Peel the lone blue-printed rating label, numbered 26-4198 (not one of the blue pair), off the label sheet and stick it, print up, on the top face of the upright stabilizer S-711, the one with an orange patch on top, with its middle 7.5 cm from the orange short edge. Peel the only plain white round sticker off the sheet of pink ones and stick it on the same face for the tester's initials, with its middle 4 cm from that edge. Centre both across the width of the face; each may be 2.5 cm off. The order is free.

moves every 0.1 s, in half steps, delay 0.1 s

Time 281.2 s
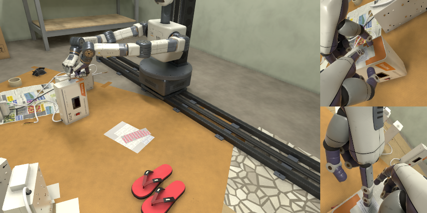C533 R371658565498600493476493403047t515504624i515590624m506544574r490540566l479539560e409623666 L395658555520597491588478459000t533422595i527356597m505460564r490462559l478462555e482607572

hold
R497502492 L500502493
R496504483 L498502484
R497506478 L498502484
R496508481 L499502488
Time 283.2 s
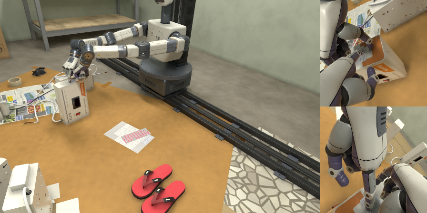C533 R370662565498600493476493403047t515505623i515590624m506544574r490540566l479539560e409625666 L393662556520597491588478459000t533422595i527356597m505460564r490462559l478462555e480610574

hold
hold
Rt498500500
Rt500500501 L500500503
L500498507
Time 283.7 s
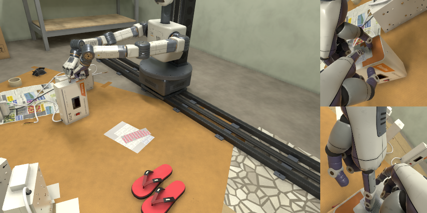C533 R370662565498600493476493403047t513504623i515590624m506544574r490540566l479539560e409625666 L393662556520597491589478459000t533422595i527356597m505460564r490462559l478462555e480610574

Rt500500501 L501498512
L501500512
L500504510
Rt500500499 L499506506
R501500502 L500506503
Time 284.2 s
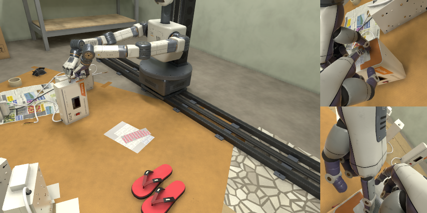C533 R370662565498600493476493403047t513504624i515590624m506544574r490540566l479539560e409625666 L393663559520597491589478459000t533422595i527356597m505460564r490462559l478462555e481610573

L500506500
L500506500
Rt502500500 L500506500
Rt501500500 L501506502
R501500502t501500500 L501506502
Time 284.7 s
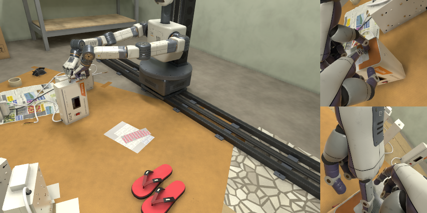C533 R371662565498600493476493403047t514504623i515590624m506544574r490540566l479539560e409625666 L393664559520597491589478459000t533422595i526356597m505460564r490462559l478462555e481610573

Rt499500500 L501506502i501501501
R500500503 L500506503
L501506502i502502502
Rt501501500 L501506502i503503502
L501506502
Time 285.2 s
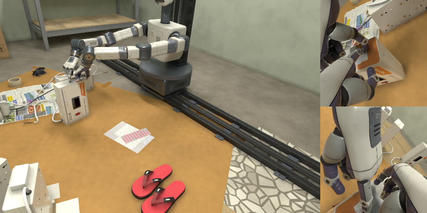C533 R371662566498600493476493403048t514504623i515590624m506544574r490540566l479539560e409625667 L393665559520598491589478459000t533422595i526356596m505460564r490462559l478462555e482611572

Li504503503
Li504503504
Rt499501500 Li504504505
Li503505506
R500502500t498501500
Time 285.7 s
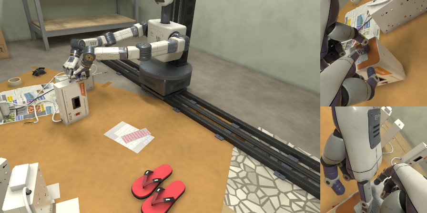C533 R371662566498600493476493403048t516504623i515590624m506544574r490540566l479539560e409625667 L393665559519598491589479460000t533422595i527357597m505460564r490462559l478462555e482611572

Rt497501500 Li503504505
Li502502503
Li501501501
Li501499498
Li501495493
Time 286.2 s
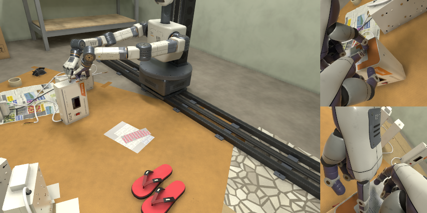C533 R371662566498600493476493403047t513505623i515590624m506544574r490540566l479539560e409625667 L393665559519598491589479460000t533422595i527358599m505460564r490462559l478462555e482611572

Li500495493
Li500495493
Li500495493
Li501495493
L500502500i502495493
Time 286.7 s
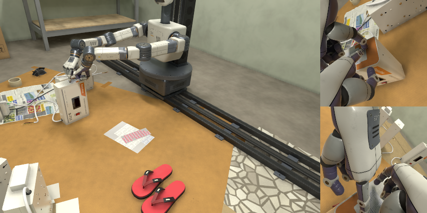C533 R371662566498600493476493403047t513505623i515590624m506544574r490540566l479539560e409625667 L393666559520598491589478459001t533422595i526354594m505460564r490462559l478462555e482612572

Li502496493
Li503497495
Li503498497
Rt500499500 Li502499498
Li501503505
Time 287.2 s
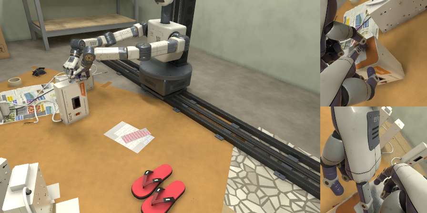C533 R371662566498600493476493403047t513505623i515590624m506544574r490540566l479539560e409625667 L393666559520597491589478459003t533422595i529349586m505460564r490462559l478462555e482612572

R500500500 Li499508511
Li497512515
Li496513515
Rt500501501 Li497514514
Li498513511
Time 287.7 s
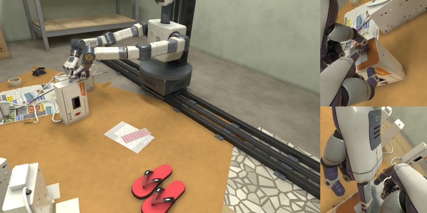C533 R371662566498600493476493403048t513504623i515590624m506544574r490540566l479539560e409625667 L393665560519598491589479459000t533422595i526358599m505460564r490462559l478462555e482611572

Rt502501500 Li500508507
Rt499501500 L504504492i501502502
Rt501500499 L506498488i503496496
Rt501500500 L514494485i503493492
R500500500t502500500e500502500 L524490485i503491488e522484475
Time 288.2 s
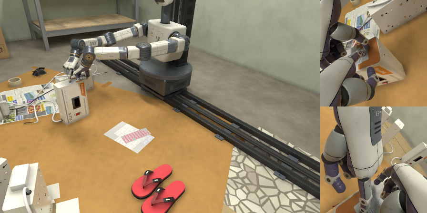C533 R371662566498600493476493403047t513505623i515590624m506544574r490540566l479539560e409625667 L393665558520598491589479459000t533422595i527359600m505460564r490462559l478462555e482611572

R499498498e497490500 L527490486i500496495
R499496496t501500500 L526490489i498501502
R495496489 L518494495i498503505
R495500482 Li499503504
R493500476500498500500
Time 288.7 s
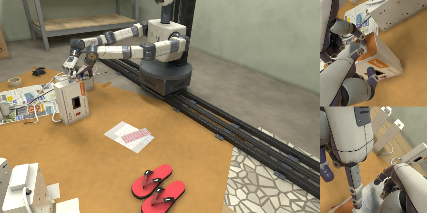C533 R370662564498600493476493403047t515505623i515590624m506544574r490540566l479539560e409623666 L399662556520597491589478459000t533422595i527355596m505460564r490462559l478462555e489608565

R493500476
R496500483500500500500
hold
hold
R500500500
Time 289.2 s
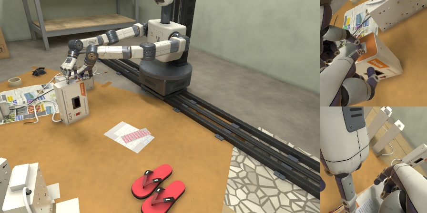C533 R369662560499600493476493403047t515504623i515590624m506544574r490540566l479539560e416618657 L399662556520597491589478459000t533422595i527357597m505460564r490462559l478462555e489608565

hold
L496500498
R500500503 L489498491
L480498489
R500502503 L476498490
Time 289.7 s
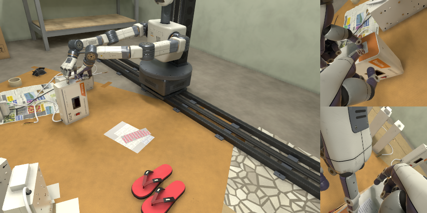C533 R369661561499600493476493403047t515504623i515590624m506544574r490540566l479539560e416619657 L398662555520597491589478459000t533422595i527357597m505460564r490462559l478462555e487609567

R501502502 L474500494
R501502502 L474500498
L480502507
L491502509
L499502506
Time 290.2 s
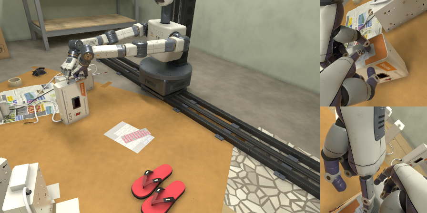C533 R369662561499600493476493403047t515505623i515590624m506544574r490540566l479539560e415619658 L392662555520598491589478459000t533422595i527357597m505460564r490462559l478462555e475610580

L502500503
Rt497500500 L501500504
R500502500
Rt497500500 L501502502i500500499
R500504500t498501500 L500504500i501500499
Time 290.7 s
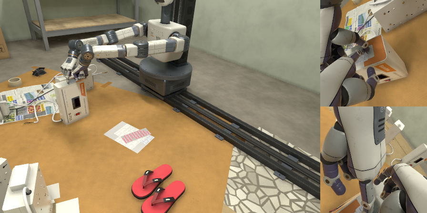C533 R369662561499600493476493403048t513504623i515590624m506544574r490540566l479539560e415619658 L392662555520597491589478459000t533422595i526357597m505460564r490462559l478462555e477610578

hold
hold
Rt500501500 Li502500501
Rt501501499 Li501503504
Li501504506
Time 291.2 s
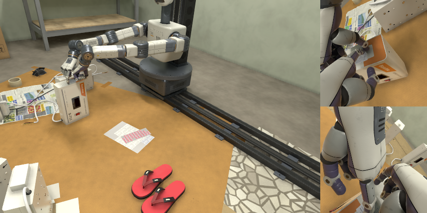C533 R369662561499600493476493403048t512504623i515590624m506544574r490540566l479539560e415620659 L392663555520597491589478459000t533422595i527356596m505460564r490462559l478462555e477610578

Rt501502499
Rt501501500 Li501501501
Li501498497
Rt499501500 Li501495493
Rt499501500 Li501495493
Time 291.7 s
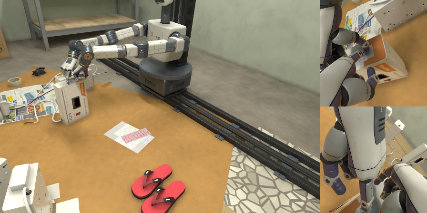C533 R369662561499600493476493403047t513504623i515590624m506544574r490540566l479539560e415620659 L392663555520597491589478459000t533422595i527359600m505460564r490462559l478462555e477610578

Li501494492
Li501496494
Rt499501501 Li501498498
Li501503504
Rt501500500 Li500505507
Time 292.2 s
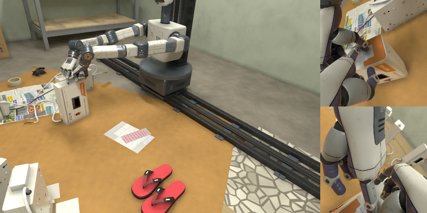C533 R369662561499600493476493403047t512505623i515590624m506544574r490540566l479539560e415620659 L392663555520597491589478459001t533422595i527352591m505460564r490462559l478462555e477610578

Rt501500500 Li499506508
Li499507509
Li500506507
Li500505505
Li501499498
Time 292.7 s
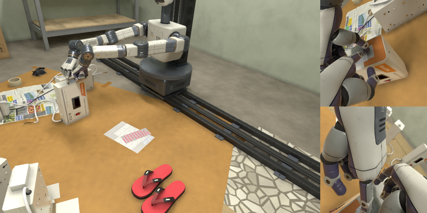C533 R369662561499600493476493403047t513504623i515590624m506544574r490540566l479539560e415620659 L392663556520598491589478459000t533422595i526359601m505460564r490462559l478462555e477610578

Li502495493
Li502495493
Li502494491
hold
Li501498498
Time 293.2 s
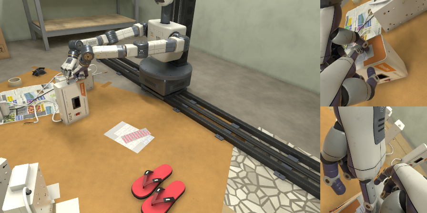C533 R369662561499600493476493403047t513504623i515590624m506544574r490540566l479539560e415620659 L392663555520597491589478459001t533422595i528354592m505460564r490462559l478462555e477610578

Rt501500500 Li500502504
Rt502500500 Li499504506
Rt501500500 Li498506508
Li498507509
Li498507508
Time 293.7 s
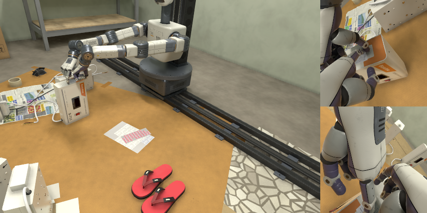C533 R369662561499600493476493403047t514504623i515590624m506544574r490540566l479539560e415620659 L392663555520598491589478459000t533422595i526357597m505460564r490462559l478462555e477610578

Li499505505
Rt501500500 Li501501500
Li502496495
Li501495494
Rt499500500 Li501496496
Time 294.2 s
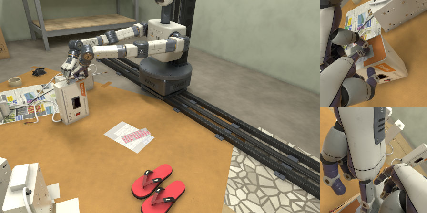C533 R369662561499600493476493403048t515504623i515590624m506544574r490540566l479539560e415620659 L392663555520597491589478459000t533422595i526360600m505460564r490462559l478462555e477610578

Li501496495
Li501497497
hold
Li501500501
Li501502503
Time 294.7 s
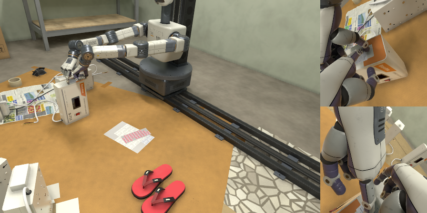C533 R369662561499600493476493403048t514504623i515590624m506544574r490540566l479539560e415620659 L392663555520597491589478459000t533422595i527355595m505460564r490462559l478462555e477610578

Li501504504
Li501503503
Li502499498
Rt499501499 Li501499498
Li501498497
